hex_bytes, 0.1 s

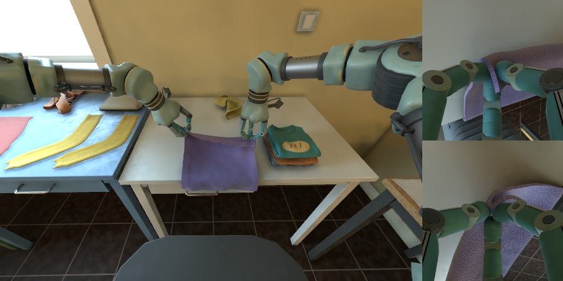R 143 399 474, 0 100 0, -17 1 -98, 3, tips 0 -12 145, 7 4 144, -7 4 144. L -93 380 486, 44 86 25, 75 -50 43, 3, tips 0 11 145, 7 -5 145, -8 -5 145. Base. Head 0 41. Camera 1305, 0 66 75, 100 0 0

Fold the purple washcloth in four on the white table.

7FD7F07FD800800800FFF80080080080080080080080080080B805803800800800FFF800800800800800800800800800800800800800800
